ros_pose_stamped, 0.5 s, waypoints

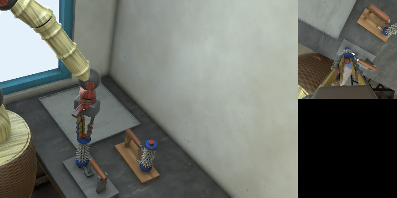R 363 -155 226, 0 0 -100, 56 -83 0, 21. Base. Camera -174 -1085 1295, 53 58 -62, 81 -56 17
pose: {position: {x: 0.3628, y: -0.1550, z: 0.2257}, orientation: {x: -0.957, y: -0.291, z: 0.002, w: 0.001}}
gripper: {position: 0.0207}
base: {forward: 0.0000, left: 0.0000, turn_left: 0.000}

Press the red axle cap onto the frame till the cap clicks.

pose: {position: {x: 0.3630, y: -0.1544, z: 0.2220}, orientation: {x: -0.957, y: -0.291, z: 0.003, w: 0.004}}
gripper: {position: 0.0002}
